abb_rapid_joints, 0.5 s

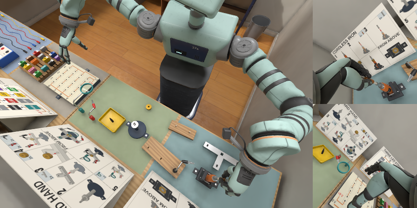R joints 92 126 -52 121 -104 85 -166, 443 -420 238, 0 0 -100, 98 -21 0, 81, tips 13 -10 103, 18 89 104, 3 90 105. L joints 90 69 -38 90 102 -109 78, 649 282 200, -1 -4 -100, -100 -9 2, 2, tips 13 -32 104, 20 -45 105, 5 -48 105. Torso joints 117. Base. Camera 719 95 694, -40 -20 -90, -42 91 -2
T_ROB_R: MoveAbsJ [92.3,126.4,-52.0,121.1,-104.3,85.1,-165.9], vmax, fine, tool0;
T_ROB_R: g_MoveTo 80.6;
T_ROB_R: Set_thumb [12.6,-10.3,103.3];
T_ROB_R: Set_index [17.8,89.0,104.3];
T_ROB_R: Set_middle [3.4,89.6,105.3];
T_ROB_L: MoveAbsJ [90.0,68.8,-38.4,90.1,102.5,-109.2,77.5], vmax, fine, tool0;
T_ROB_L: g_MoveTo 2.1;
T_ROB_L: Set_thumb [12.7,-31.8,104.3];
T_ROB_L: Set_index [20.2,-44.7,105.0];
T_ROB_L: Set_middle [5.3,-48.2,105.5];
Set_torso [117.2];
Set_base [0.0,0.0,0.0];

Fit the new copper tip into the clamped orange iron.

T_ROB_L: MoveAbsJ [87.8,68.9,-38.3,91.5,100.8,-107.4,77.5], vmax, fine, tool0;
T_ROB_L: g_MoveTo 0.0;
T_ROB_L: Set_thumb [12.1,-36.1,102.9];
T_ROB_L: Set_index [19.3,-42.7,104.9];
T_ROB_L: Set_middle [5.1,-44.2,104.2];
Set_base [-0.1,0.0,0.0];
